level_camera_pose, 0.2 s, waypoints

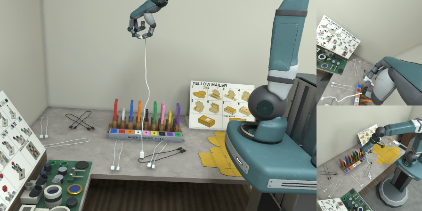R -49 133 980, 9 99 7, -93 6 36, 2, tips 17 34 107, 19 57 109, 6 45 63. Base. Camera 707, 4 37 93, 100 -10 0
R488533495509599507407506536002t500500500i500500500m500500500 B500500500

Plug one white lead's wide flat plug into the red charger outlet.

R487539507509599506410506543000t503527480i506474478
